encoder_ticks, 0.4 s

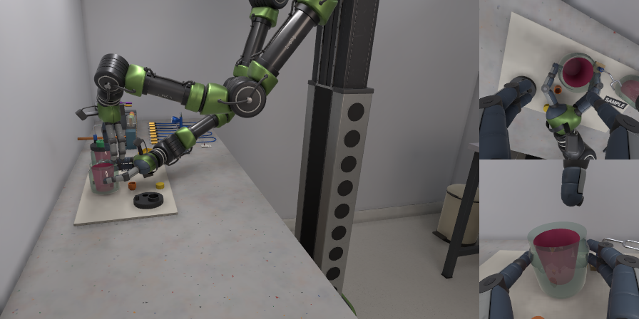R joints -25 15 53 117 -28 -28, 682 69 908, 97 17 -18, 17 -99 0, 78, tips 0 -47 145, 12 48 147, -12 47 147. L joints -6 29 77 36 -88 118, 657 99 992, 0 -1 -100, 30 -95 1, 84, tips 0 52 146, 12 -50 147, -12 -50 147. Torso joints 726. Base. Camera 583 1108 1312, -28 -90 -33, -96 28 3
1765,2217,2648,3379,1725,1735,78,0,-47,145,12,48,147,-12,47,147,1985,2376,2928,2463,1049,3388,84,0,52,146,12,-50,147,-12,-50,147,726,0,0,2048

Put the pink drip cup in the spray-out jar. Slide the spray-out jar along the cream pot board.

1781,2112,2810,3290,1764,1843,63,0,-31,144,12,33,146,-12,34,146,2068,2252,3036,2504,942,3236,100,0,59,146,12,-58,147,-12,-58,147,726,0,0,2048
